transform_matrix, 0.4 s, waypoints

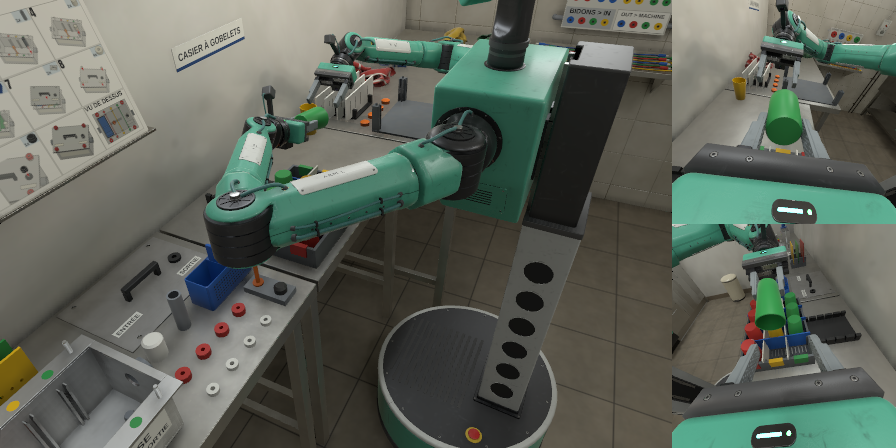R 540 -82 1088, -5 90 -43, 100 5 -1, 74. L 509 73 1093, 5 -96 -26, -100 -5 1, 48. Base. Camera -105 993 1618, 40 -68 -61, -88 -48 -4
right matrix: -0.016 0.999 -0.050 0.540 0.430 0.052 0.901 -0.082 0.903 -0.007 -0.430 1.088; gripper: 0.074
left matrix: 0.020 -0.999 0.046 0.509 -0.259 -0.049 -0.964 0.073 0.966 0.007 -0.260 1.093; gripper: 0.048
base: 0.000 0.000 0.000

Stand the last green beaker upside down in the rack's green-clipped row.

right matrix: -0.036 0.999 -0.037 0.602 0.777 0.051 0.628 -0.147 0.629 -0.006 -0.778 1.051
left matrix: 0.044 -0.999 0.032 0.528 -0.656 -0.053 -0.753 0.061 0.753 0.012 -0.658 1.078; gripper: 0.040
